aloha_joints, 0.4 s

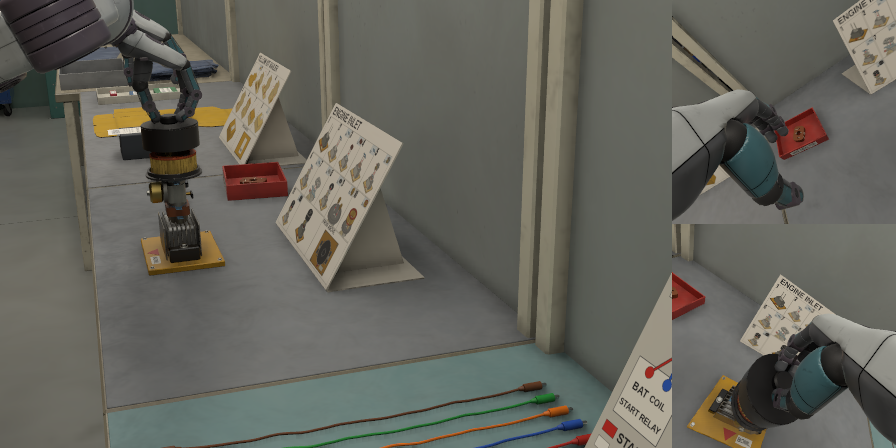R joints 148 47 -96 133 -104 86 -91, 589 -82 296, 0 0 -100, 100 -3 0, 25, tips 22 36 152, 34 81 154, 8 83 154. L joints 94 71 -35 127 73 -93 44, 614 337 305, 0 0 -100, -100 5 0, 80, tips 21 -8 153, 34 -108 155, 9 -108 154. Torso joints 383. Base. Camera 382 -1827 628, 28 91 -31, 95 -31 -3
[1.647, 1.244, -0.616, 2.221, 1.280, -1.627, 0.768, 0.67, 0.021, -0.008, 0.153, 0.034, -0.108, 0.155, 0.009, -0.108, 0.154, 2.586, 0.820, -1.679, 2.323, -1.820, 1.500, -1.595, 0.21, 0.022, 0.036, 0.152, 0.034, 0.081, 0.154, 0.008, 0.083, 0.154, 0.383, 0.000, 0.000, 0.000]

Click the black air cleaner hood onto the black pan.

[1.646, 1.244, -0.616, 2.220, 1.280, -1.627, 0.767, 0.67, 0.021, -0.008, 0.153, 0.034, -0.108, 0.154, 0.009, -0.108, 0.154, 2.559, 0.823, -1.693, 2.337, -1.856, 1.493, -1.579, 0.09, 0.024, 0.060, 0.145, 0.032, 0.070, 0.151, 0.008, 0.070, 0.149, 0.383, 0.000, 0.000, 0.000]
